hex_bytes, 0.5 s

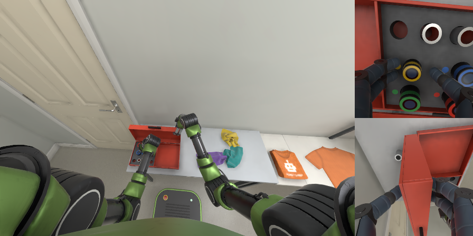R -9 731 426, -34 94 -1, -6 -4 -100, 28, tips 0 -23 145, 12 22 147, -12 22 147. L -220 896 317, 1 100 -1, -100 1 8, 46, tips 0 33 146, 12 -29 147, -12 -31 147. Base. Camera 941, 0 81 59, 100 0 0

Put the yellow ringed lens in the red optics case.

800800800800800800C928008008008008008008008008008027FC54E800800800A938007D97FE80080080080081E7FD800800800
